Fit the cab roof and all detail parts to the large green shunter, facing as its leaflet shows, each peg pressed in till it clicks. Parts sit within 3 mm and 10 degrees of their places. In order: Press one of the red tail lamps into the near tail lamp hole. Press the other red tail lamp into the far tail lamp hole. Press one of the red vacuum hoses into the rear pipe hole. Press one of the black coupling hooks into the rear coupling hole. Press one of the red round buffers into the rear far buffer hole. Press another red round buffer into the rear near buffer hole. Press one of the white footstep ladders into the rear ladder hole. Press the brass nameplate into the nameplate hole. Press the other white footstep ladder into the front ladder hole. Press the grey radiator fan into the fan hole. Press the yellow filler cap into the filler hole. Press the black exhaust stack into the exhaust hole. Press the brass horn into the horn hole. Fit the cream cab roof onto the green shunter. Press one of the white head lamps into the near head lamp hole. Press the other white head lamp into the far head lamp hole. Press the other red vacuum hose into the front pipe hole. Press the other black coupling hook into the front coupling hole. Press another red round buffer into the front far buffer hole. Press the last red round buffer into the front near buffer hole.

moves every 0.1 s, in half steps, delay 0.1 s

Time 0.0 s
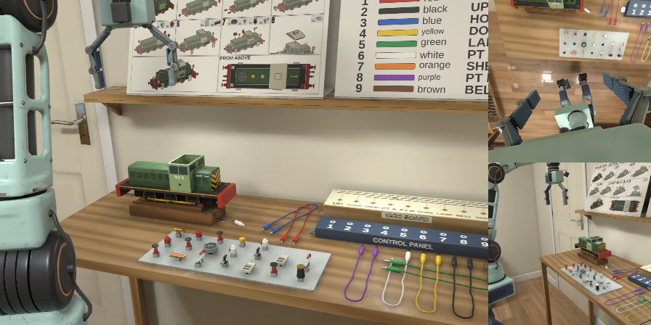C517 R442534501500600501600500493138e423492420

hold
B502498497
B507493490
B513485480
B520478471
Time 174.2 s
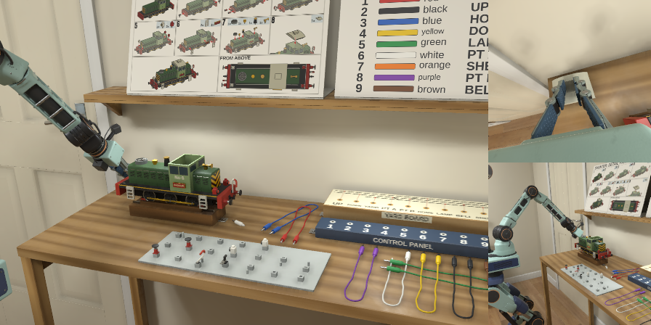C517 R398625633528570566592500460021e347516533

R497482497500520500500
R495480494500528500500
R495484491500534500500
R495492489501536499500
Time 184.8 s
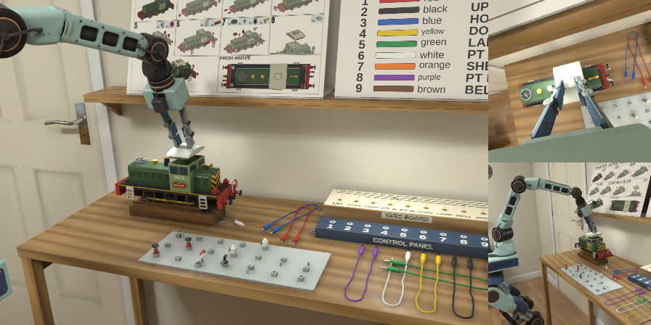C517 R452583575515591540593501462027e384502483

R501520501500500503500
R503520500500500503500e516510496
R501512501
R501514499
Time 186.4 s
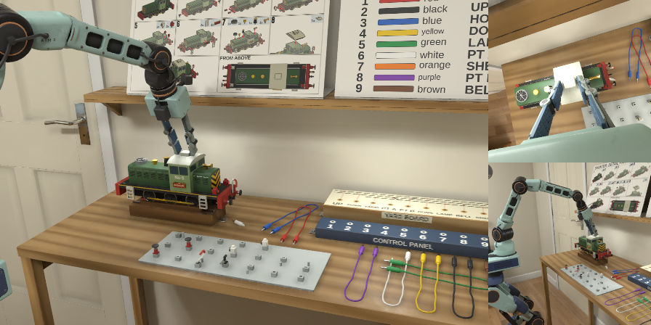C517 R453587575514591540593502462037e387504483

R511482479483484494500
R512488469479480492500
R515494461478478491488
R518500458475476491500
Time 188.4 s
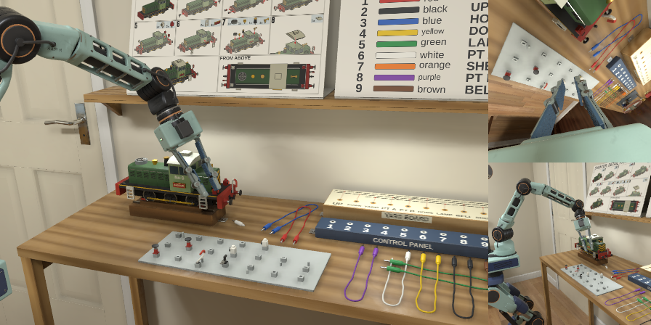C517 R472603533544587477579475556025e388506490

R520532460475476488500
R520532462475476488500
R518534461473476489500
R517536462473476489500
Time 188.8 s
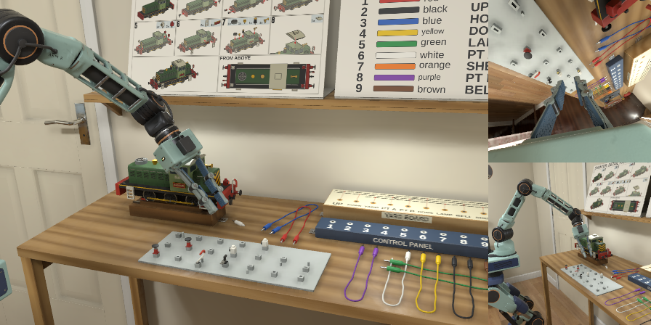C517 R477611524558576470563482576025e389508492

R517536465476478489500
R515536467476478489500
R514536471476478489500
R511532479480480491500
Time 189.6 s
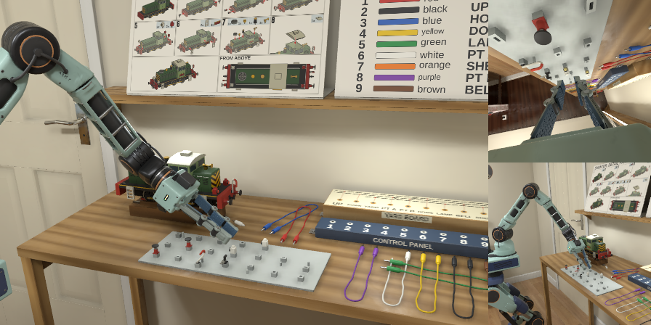C517 R482624513575558468539500592025e394513497

R500502500
hold
R500500500
R501508499499500499500
R504524499500500497500
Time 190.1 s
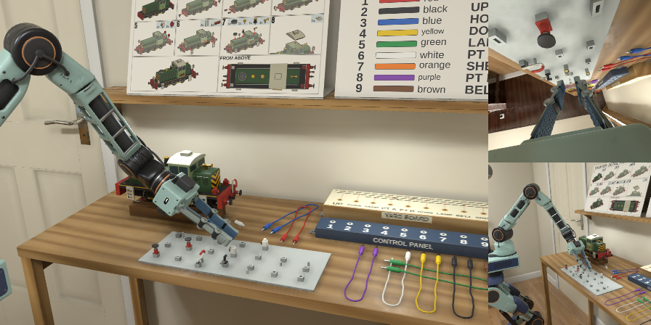C517 R482625513575558469538500592025e394513498

R506532497500500497500
R503526497
R500514500
R500506500
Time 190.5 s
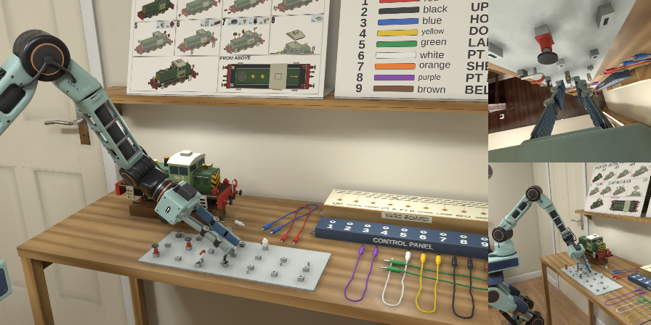C517 R483630513576556468538500592025e397517500

hold
hold
R500500500500500500475
hold
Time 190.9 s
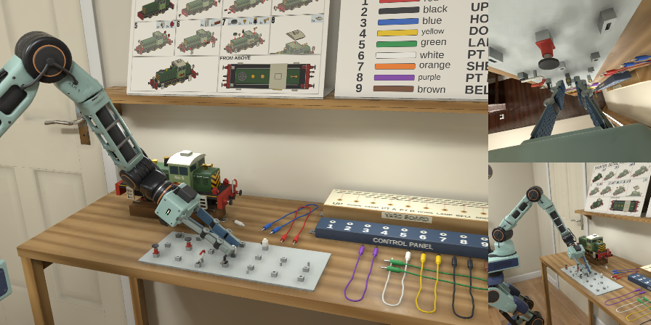C517 R483631513577556468538500592025e398518500

hold
hold
hold
hold
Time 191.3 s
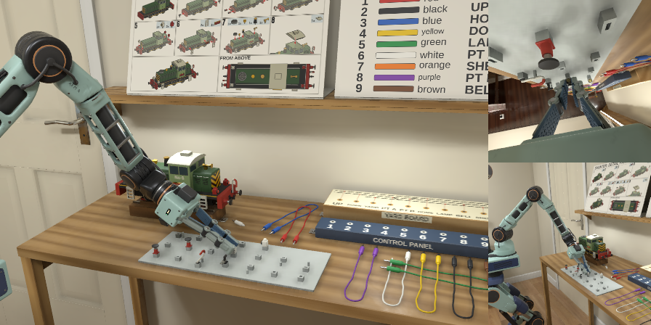C517 R483631513577556468538500592011e398518500

R500496500
R500492500
R500486500e498492489
R500478500
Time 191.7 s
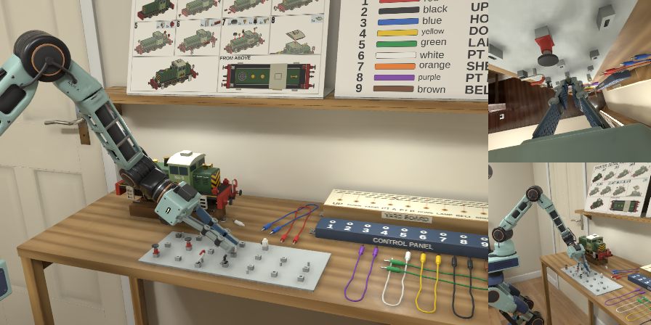C517 R483629513577556468538500592011e397517499

R500480500
R499490501
hold
hold
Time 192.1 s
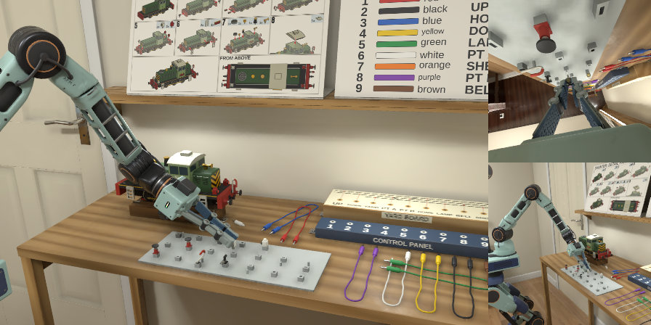C517 R483626513576556468538500592011e396515498

R483484514
R467468529
R446462545500502500500
R436468552499504501500
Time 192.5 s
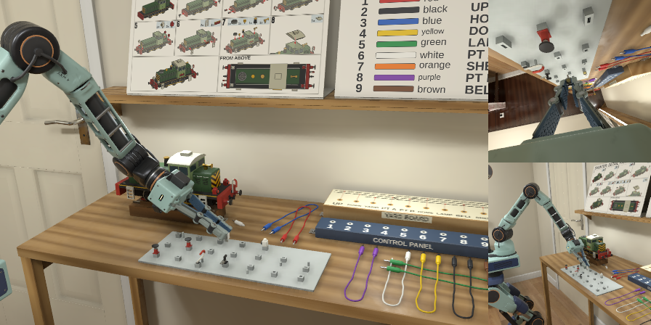C517 R478622517577556469538499592011e393513499

R426472561
R423476561499502501500
R423478561500502503500e474492519
R423478564e477496519
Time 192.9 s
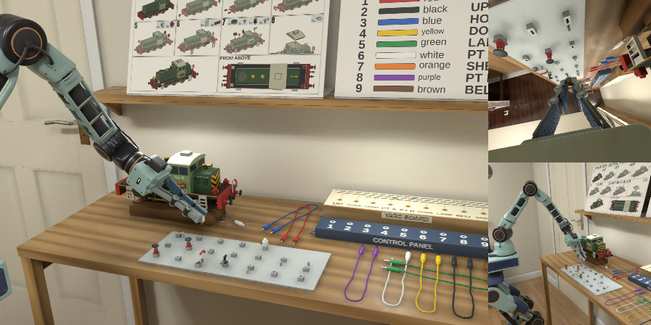C517 R459615531575557467540500592011e383508504

R423480564500502500500e477498525
R423480564500504500500
R422480563
R423482564499502501500
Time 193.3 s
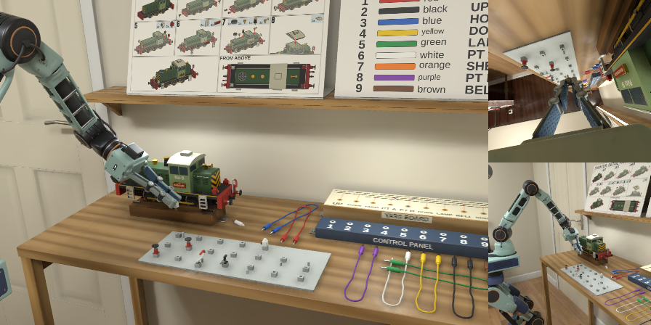C517 R444612544575557466541500591011e379508508

R423482564
R424484563
R423484564
R423484567500502503500e485518536
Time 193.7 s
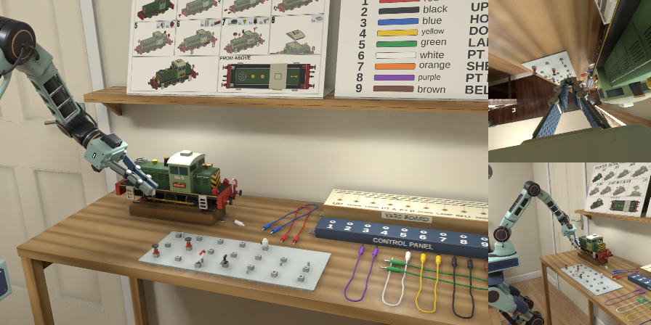C517 R427608557574558466542501591011e373509515

R424484565e486522538
R427486568500500500500e480524543
R430492571e476528547
R437496573500498500500e479532547
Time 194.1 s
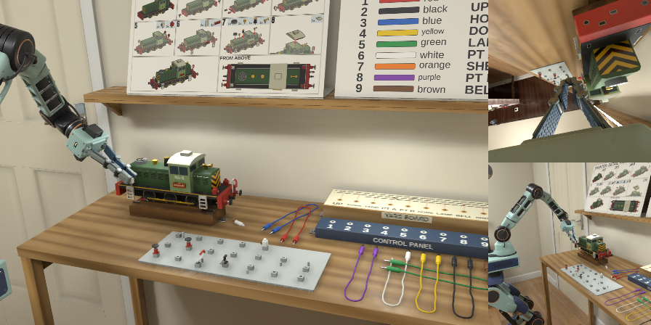C517 R409604574573559465542501591011e368515526

R454502568503496500500
R470508561503494500500
R484510545501494499500
R493510531501494499500
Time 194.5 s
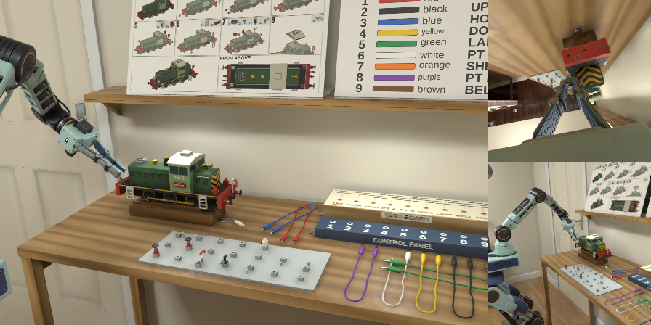C517 R401605587574559468539501592011e364522535

R498506516
hold
hold
hold
R507500496
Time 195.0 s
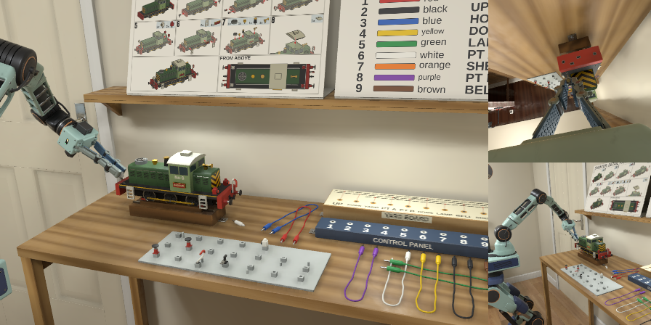C517 R401606589575559469538500593011e364523535

R513502491503500500500
R512504492
R503508497
R499510501
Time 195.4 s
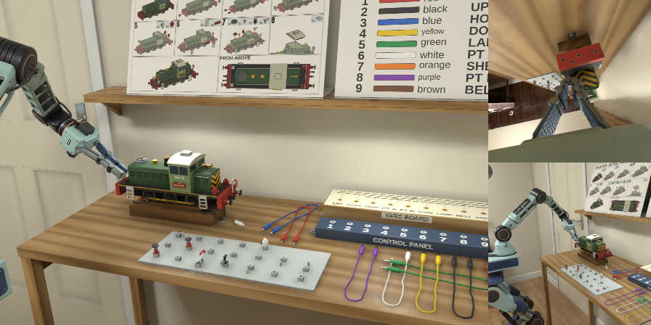C517 R403606588575559470538499593011e365522534

R499510501
R500514500
R500516500
R497512500
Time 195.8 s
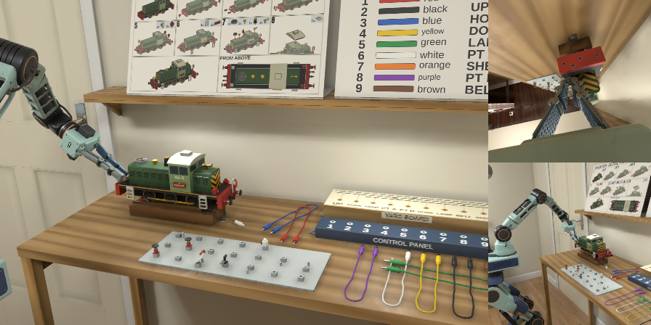C517 R403609588575559470538499593011e365523536

hold
hold
R500516500
R499526501
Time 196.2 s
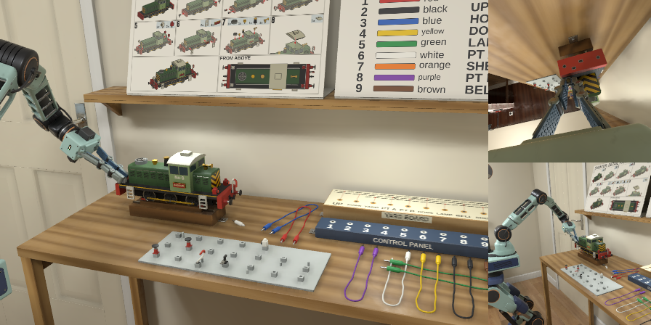C517 R402610588575559470538499593011e365524536

R499534501
R496530501
R496528501
R496524501
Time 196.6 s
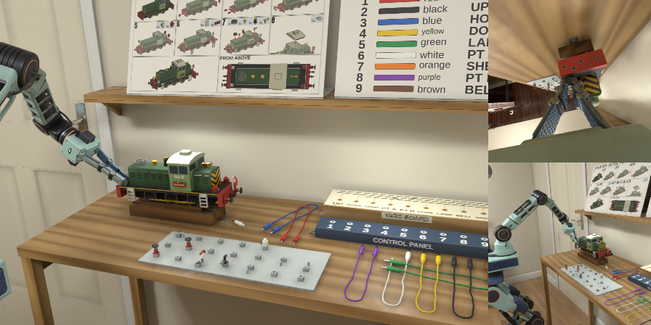C517 R403612588577557470538498592011e365525537

R497510500
R497496500
R497490500
R496488501
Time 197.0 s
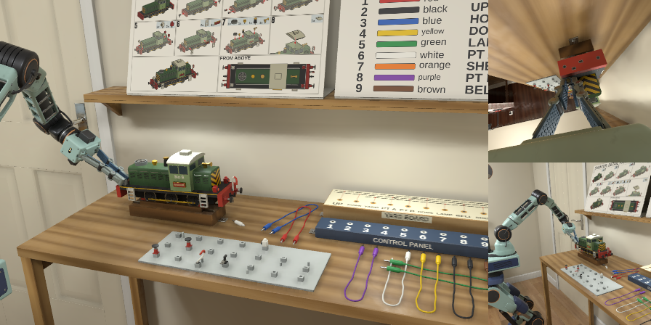C517 R403612588576558470538499593011e365524536

hold
hold
hold
R499496501
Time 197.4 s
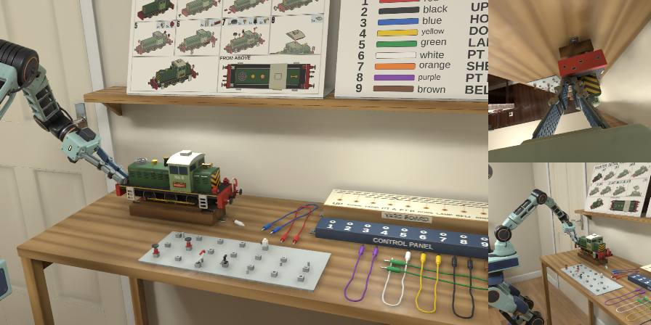C517 R403611588575559470538499593011e365523536

R499498501
hold
hold
R499498501500500500510
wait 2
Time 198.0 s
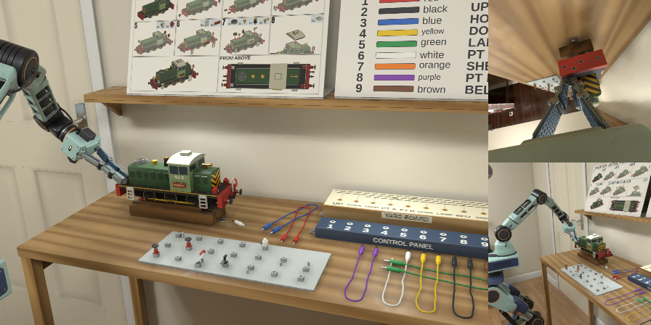C517 R403611588575559470538499593013e365524536

hold
R497498500
R491492503e501502499
R484486507
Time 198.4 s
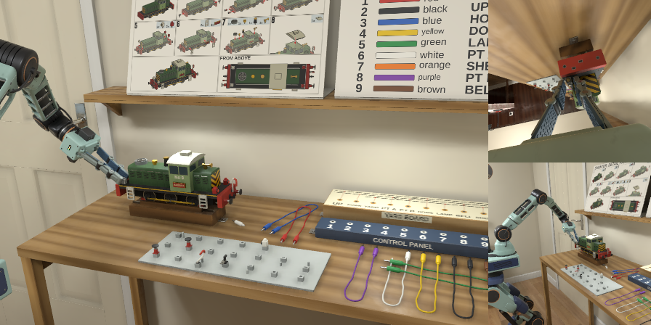C517 R401610588575559470538499593021e365524536

R481482506
R483478494499502499500
R495474469499504496500
R516476447499504496500
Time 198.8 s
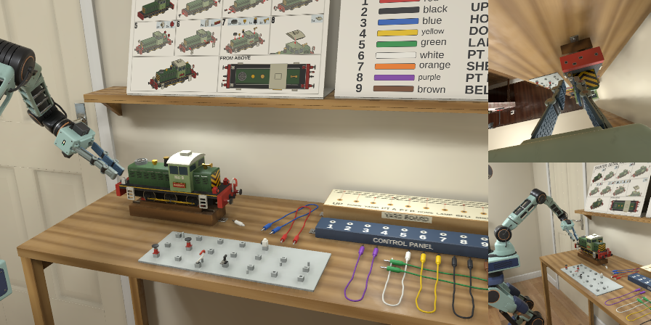C517 R398606588575558469538499592021e363523535

R542486431499504496500
R565498429496504496504
R579506432496504496500e531478463
R584510440499502496500e532484467
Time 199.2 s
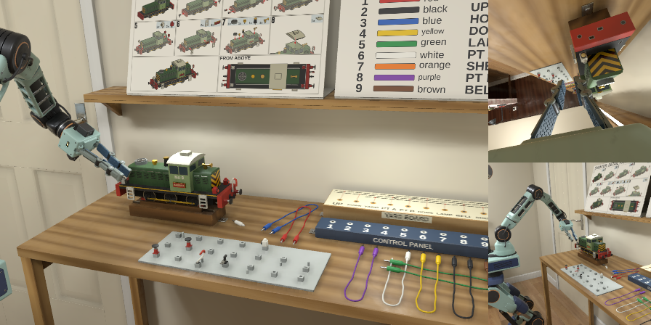C517 R409604573576555466541499591025e365515527

R588512445499502496500e529488470
R589514446497500494500e528494474
R589514446e529496475
R589514449497500497500e529498475
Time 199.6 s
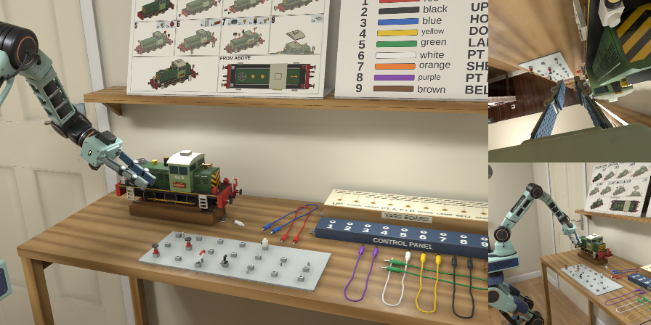C517 R428606561578552465541499591025e372513520

R592514449499500496500e530502480
R589518449499498496500e530504480
R588516450499498496500e532504481
R589516449497498494500e533508483
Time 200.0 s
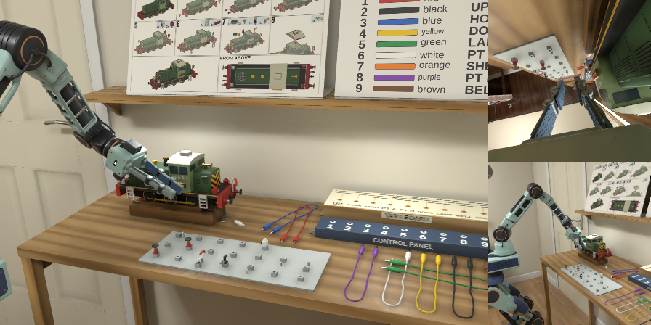C517 R450610549580549465541499591025e381513515

R591516451
R589518449499498496500
R589516449499498496500
R589518449499498496500
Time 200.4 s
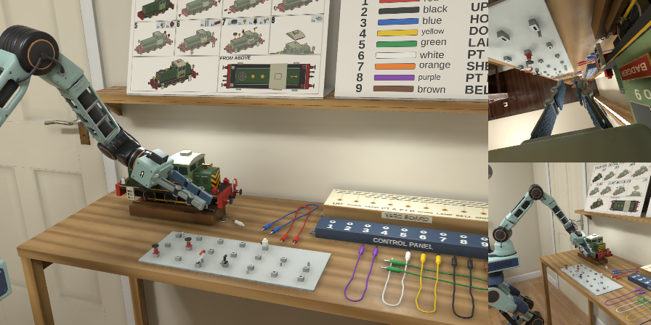C517 R470614537582545464540499591025e388516511

R588518451499498496500
R588522450499498496500e542526483
R588522450499498496500e543528482
R578524454499498496500e540530487
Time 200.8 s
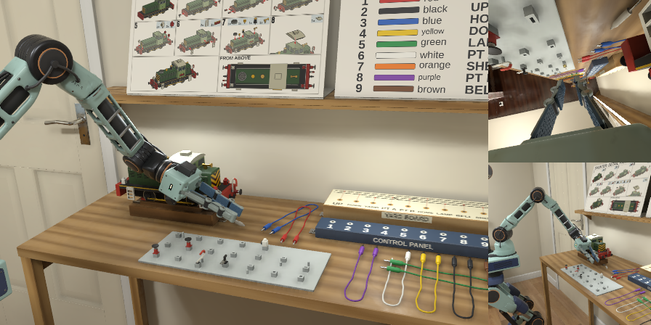C517 R487618528583543464540499592025e394520509

R565526464499496496500e534530493
R548524475499496496500e527526497
R532522484e521522499
R516516491e511516500
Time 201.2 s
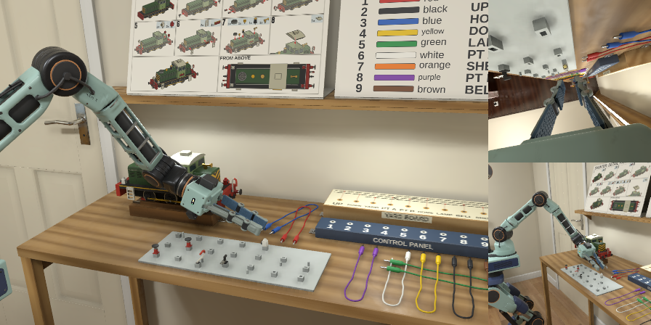C517 R500623520585540465538500592025e402526507

R507506496499500499500e506508500
R500500500
hold
hold
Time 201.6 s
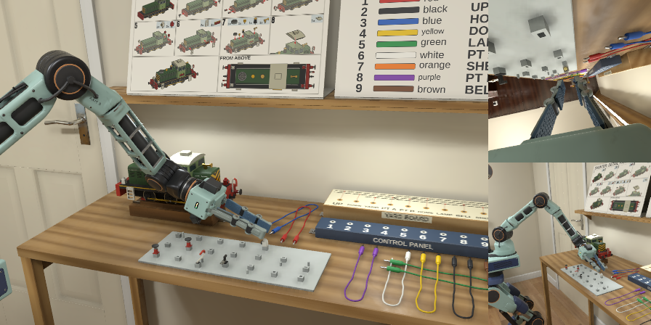C517 R502624519585539465538500592025e403528507

R499518501
R499534501501500499500
R500534500
R500522500
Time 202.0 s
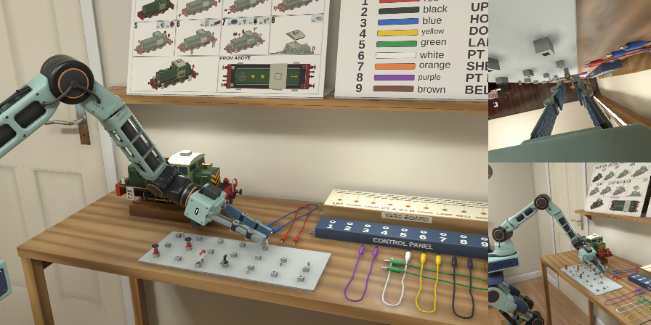C517 R501629520585539465538499592025e405530508

hold
R500504500
hold
R500500500501500501475
hold
